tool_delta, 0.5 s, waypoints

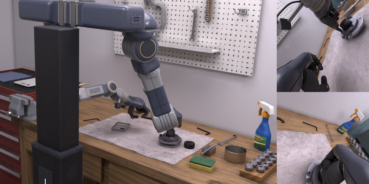R 190 615 1626, 0 100 1, 99 0 14, 0, tips 21 44 80, 18 46 124, 6 44 74, -10 40 66, -22 39 60. L 38 605 1757, 24 91 34, -96 27 -4, 8, tips 17 -30 106, 18 -64 108, 7 -43 74, -10 -40 66, -21 -39 60. Base. Camera 677, 1 26 97, 100 -4 0

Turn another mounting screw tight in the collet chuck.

R502498495500499572500t501500500i498510503m500500500r500500500l500500501 L498500502500500500501t500500500i500501500m500500500r500500500l500500500 B500500500
